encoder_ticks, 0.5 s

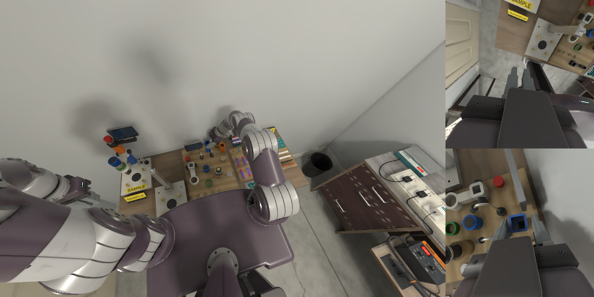R joints 2 73 30 42 55 49 -129, 560 -72 96, 6 62 -78, 99 -11 -1, 49. L joints 47 -4 7 132 0 44 -39, 232 371 417, 0 0 -100, 14 -99 0, 13. Torso joints 921. Base. Camera 8 -18 931, 50 -14 -86, -27 -96 0
2076,2876,2388,2521,2677,2604,583,49,2585,2005,2126,3552,2053,2554,1600,13,921,0,0,2048

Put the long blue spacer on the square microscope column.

2075,2871,2394,2524,2681,2598,576,0,2585,2006,2126,3551,2053,2554,1600,13,920,0,0,2048
